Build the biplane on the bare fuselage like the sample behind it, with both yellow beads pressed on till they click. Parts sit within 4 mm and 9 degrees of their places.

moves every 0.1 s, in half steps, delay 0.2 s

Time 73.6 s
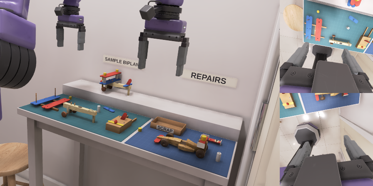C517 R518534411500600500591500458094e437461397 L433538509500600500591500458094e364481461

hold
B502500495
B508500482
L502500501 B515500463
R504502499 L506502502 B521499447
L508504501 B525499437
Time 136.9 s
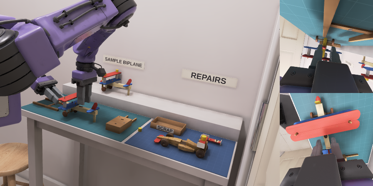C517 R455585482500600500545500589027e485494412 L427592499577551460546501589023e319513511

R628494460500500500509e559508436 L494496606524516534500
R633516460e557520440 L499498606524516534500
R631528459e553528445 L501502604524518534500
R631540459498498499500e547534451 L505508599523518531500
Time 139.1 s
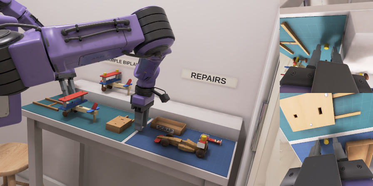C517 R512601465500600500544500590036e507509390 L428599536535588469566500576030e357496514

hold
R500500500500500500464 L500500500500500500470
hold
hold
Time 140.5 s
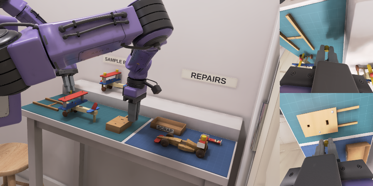C517 R502592466500600500544500590013e506503390 L430591531530589466576499565013e358492512

R368446519e458454534 L548444417499548502500
R366450519e455460537 L551446416498548499500
R364456518e452464540 L553450415496548499500
R362460517e444466546 L553460417496546499500
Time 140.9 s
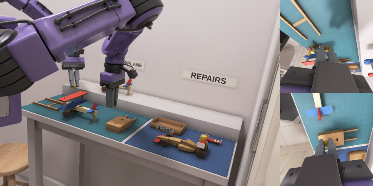C517 R480582469501600500544500590013e499494394 L438581518518590460591500542013e364486508

R362466519e438468548 L549470420494544498500
R364476520e435476551 L540484434494536498500
R371488518e435484551 L530496451496526499500
R393502515e445494547 L516502472498516499500
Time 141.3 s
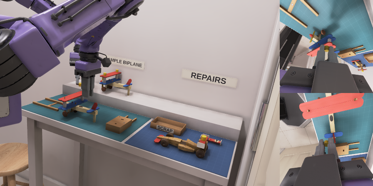C517 R457575472501600500544500590013e490488401 L446574504507589455599500516013e372484504

R419514512
R455514507 L503502497498502499500
hold
R496502501
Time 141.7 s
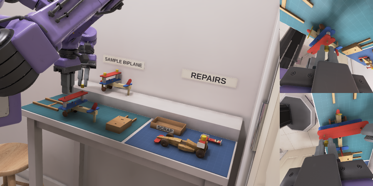C517 R439576475501600500544500590013e480486409 L449574499503588454600500506013e377486504

hold
hold
hold
R501506498 L500504500
R501510498 L500510500502500501500
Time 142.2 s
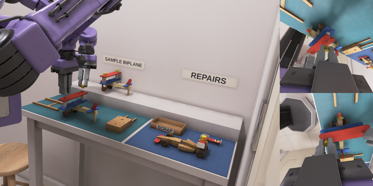C517 R438576475500600500544500590013e479486411 L449575499503588453600500507013e377486504

R501516498 L500514500
R500516500 L500516500
R500518500 L500518500
R500518500 L498520499
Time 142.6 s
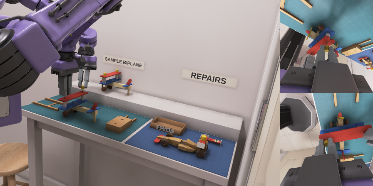C517 R438578475500600500544500590013e479486411 L450576499503588454600500507013e378486504

R500514500
hold
L500502500
hold
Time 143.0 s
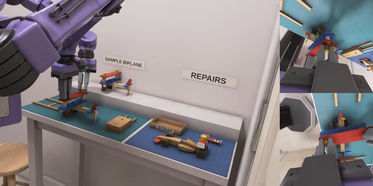C517 R438581475500600500544500590013e479488412 L449579499503588454600500507013e378487504

hold
R500500500500500500510 L500500500500500500510
hold
hold
hold
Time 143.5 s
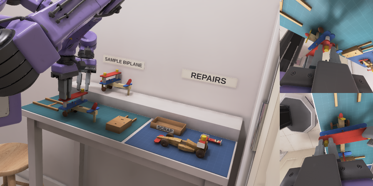C517 R438581475500600500544500590023e479488412 L449579499503589454600500507023e378488504

R500490500 L501494498
R500474500 L500484494
R500468500 L500478489
R498476499 L500476487
L499480491e492494499
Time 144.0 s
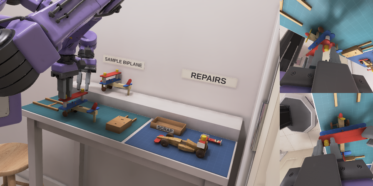C517 R438579475500600500544500590023e479487412 L449578499503589454600500507023e378487504

hold
hold
hold
R500500500500500500477
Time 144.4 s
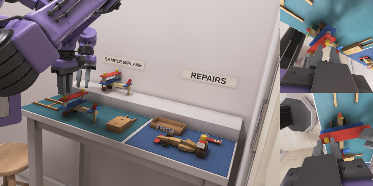C517 R438576475500600500544500590023e478486411 L449575498503589454600500507023e377485504

L501500498
hold
hold
L500500500500500500477
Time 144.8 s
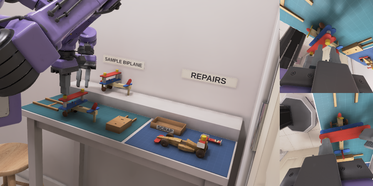C517 R438577475500600500544500590000e478486411 L449575498503589454600500507023e377486504

hold
hold
hold
R500502500 L500502500
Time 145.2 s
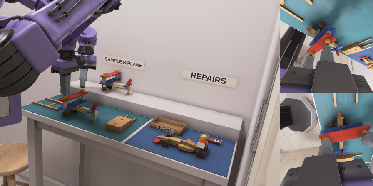C517 R438577475500600500544500590000e478486411 L449575497503589454600500507000e377486504

R500506500 L500506500
R500510500 L500510500
R500512500 L500512500
R500516500 L501516498
R501520498 L501520498
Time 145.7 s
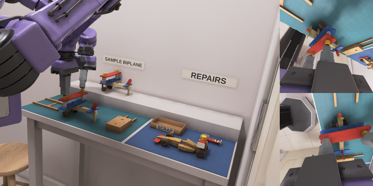C517 R438578475500600500544500590000e478486411 L449576497503588454600500507000e377486504

R501528498 L499528497
R502534501e505518510 L499534497
R502536501 L499538497
hold
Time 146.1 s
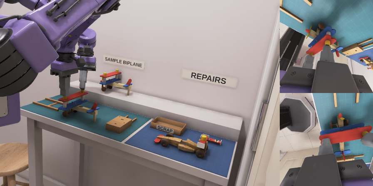C517 R438578475501600501544499590000e478486412 L449577497504589454600499507000e378486504

R504530501 L500534500
R504520501 L499524502
R504512501 L499516502
R501506503 L502510501
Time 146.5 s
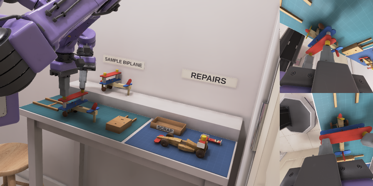C517 R437579475501600502544498590000e479487412 L449577497505589455600498507000e378486504

R499504502 L503506499
R499502502 L503502499
R499498502 L503496499
R500490500 L500488500
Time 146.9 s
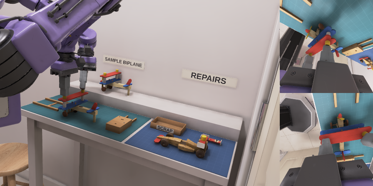C517 R437578475500600501544499590000e478487412 L450577497504589454600500507000e378486504

R500486500 L500486500
L500488500
hold
R500498500 L501498498
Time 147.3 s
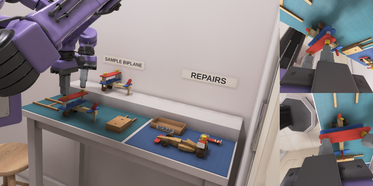C517 R437577475500600500544500590000e478486411 L450575497503589454600500507000e377485503

hold
hold
R498474495 L502476507
R496448488500500500540 L502448518500500500540
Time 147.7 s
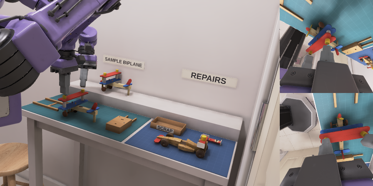C517 R437576476500600500544500590000e478486411 L450575497503589454600500507000e377485503

R494418481500502500540e502466465 L506422532500500500540
R490408473500500500540 L506410538500500500540
R492416476500500500523 L506420536500500500521
R492434480 L506436530
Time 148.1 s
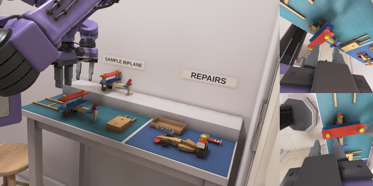C517 R437567473500600500544500590046e478482408 L450566501503589454600500507049e376483502

R496462488 L504462518
R498482495
hold
hold
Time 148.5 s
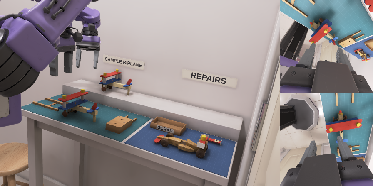C517 R435556470500600501544499590060e478477402 L451555505503589454600500507060e375482501

hold
hold
hold
hold
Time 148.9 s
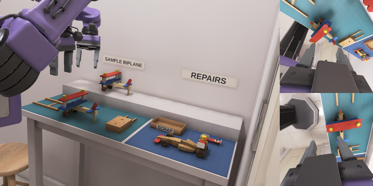C517 R436556470500600500544500590060e478477402 L451555506503588454600500507060e375481501

hold
hold
hold
hold
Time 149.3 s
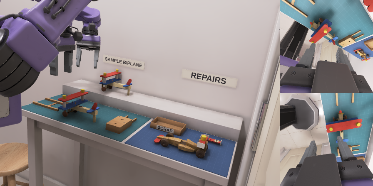C517 R436556470500600500544500590060e478477402 L451555506503588454600500507060e375481501

done
